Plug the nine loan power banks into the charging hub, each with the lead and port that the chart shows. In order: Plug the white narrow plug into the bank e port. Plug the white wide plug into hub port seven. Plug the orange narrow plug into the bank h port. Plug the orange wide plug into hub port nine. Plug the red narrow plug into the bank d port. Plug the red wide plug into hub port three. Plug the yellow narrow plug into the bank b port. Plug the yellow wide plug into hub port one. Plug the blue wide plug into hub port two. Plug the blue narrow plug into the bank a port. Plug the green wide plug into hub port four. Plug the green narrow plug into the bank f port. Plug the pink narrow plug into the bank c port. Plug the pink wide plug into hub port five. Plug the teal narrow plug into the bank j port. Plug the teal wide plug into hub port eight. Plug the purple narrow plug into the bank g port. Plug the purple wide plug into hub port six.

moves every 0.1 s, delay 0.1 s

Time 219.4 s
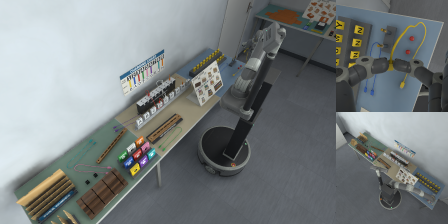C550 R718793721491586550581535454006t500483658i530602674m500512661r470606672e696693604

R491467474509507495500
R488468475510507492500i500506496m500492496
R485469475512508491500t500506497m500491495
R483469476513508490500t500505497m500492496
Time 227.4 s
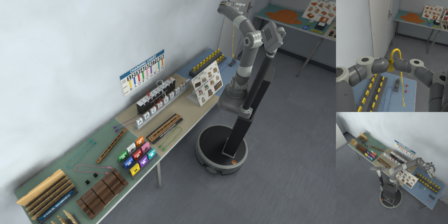C550 R637674697544532584589495456006t500483658i530608671m500512661r470606672e644666547

B521501565
B519501558
B515501546
B511501532
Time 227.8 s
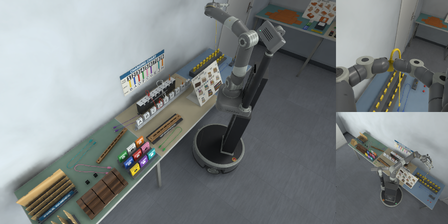C550 R600674693527532591596495473006t500483658i530608671m500512661r470606672e635666548

B505500515
R503499501
hold
hold
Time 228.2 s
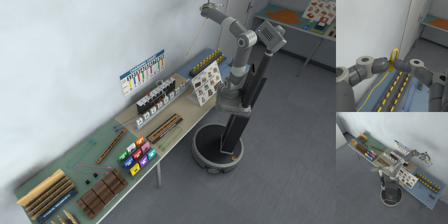C550 R593673691523532592597495477006t500483658i530608671m500512661r470606672e633666547

hold
hold
hold
hold
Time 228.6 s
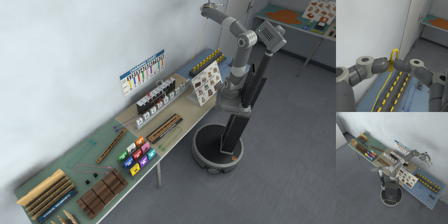C550 R593673691523532592597495477006t500483658i530608671m500512661r470606672e633666547

hold
hold
hold
hold
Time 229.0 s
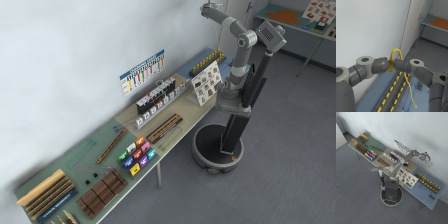C550 R593673691523532592597495477006t500483658i530608671m500512661r470606672e633666547

hold
hold
hold
hold
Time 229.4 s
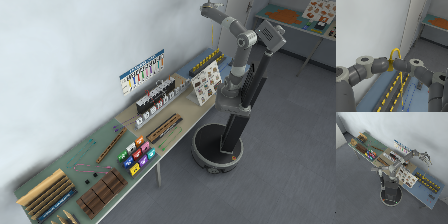C550 R593673691523532592597495477006t500483658i530608671m500512661r470606672e633666547

hold
hold
hold
Rt500504498m500492495
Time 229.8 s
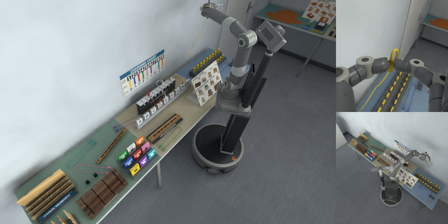C550 R593673691523532592597495477006t500483658i530608671m500512661r470606672e633666547

hold
hold
hold
hold
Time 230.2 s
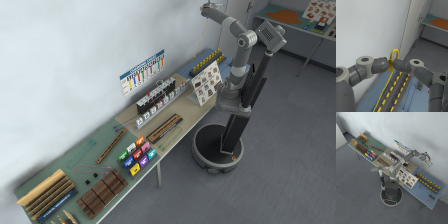C550 R593673691523532592597495477006t500483658i530608671m500511660r470606672e633666547

hold
hold
hold
hold
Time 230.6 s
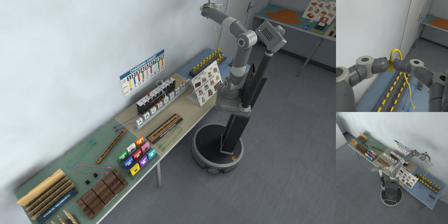C550 R593673691523532592597495477006t500483659i530608671m500511660r470606672e633666547

hold
hold
hold
hold
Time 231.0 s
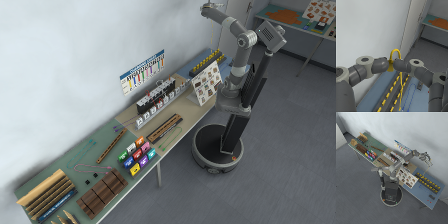C550 R593673691523532592597495477006t500483659i530608671m500511660r470606672e633666547

hold
hold
hold
hold
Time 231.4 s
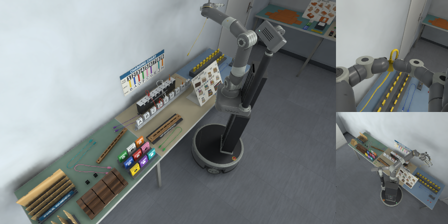C550 R593673691523532592597495477006t500483659i530608671m500511660r470606672e633666547

hold
hold
hold
hold
